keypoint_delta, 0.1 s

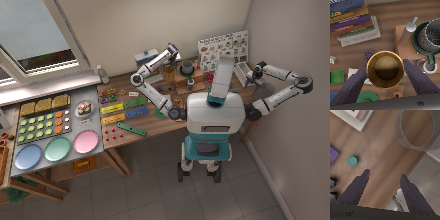R 605 1261 977, 0 100 0, 64 0 -77, 70. L -25 1099 1092, -10 94 32, 95 0 30, 83. Base. Camera 1391, -5 84 54, 100 5 0

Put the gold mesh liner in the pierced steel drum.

R500500500500501500500501500 L550488499506499493511501511 B500500500
